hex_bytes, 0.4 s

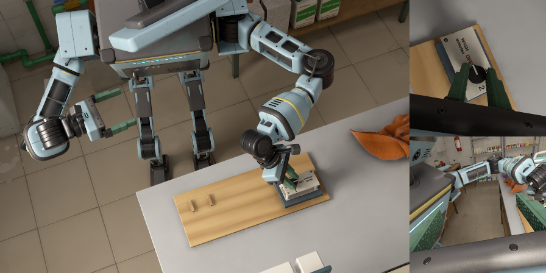R -289 1323 889, 89 7 44, 45 -7 -89, 110. L 191 1569 769, 55 82 -17, -27 -2 -96, 26. Camera 1659, -4 86 51, 100 5 0

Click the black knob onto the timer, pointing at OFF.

8007FF7FF7FF8008000007D07FD847800800801E04
